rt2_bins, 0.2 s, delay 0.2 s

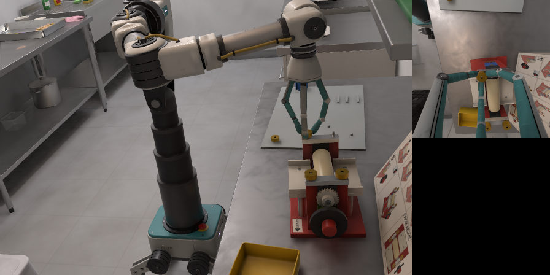R 540 -413 174, 0 0 -100, 85 -52 0, 21, tips 0 -16 199, 15 10 199, -15 8 200. Base. Camera 590 -1459 727, -26 85 -46, 97 22 -13

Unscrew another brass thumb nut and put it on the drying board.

0 128 128 128 128 129 90 222 128 124 129 133 132 130 122 130 130 128 128 128
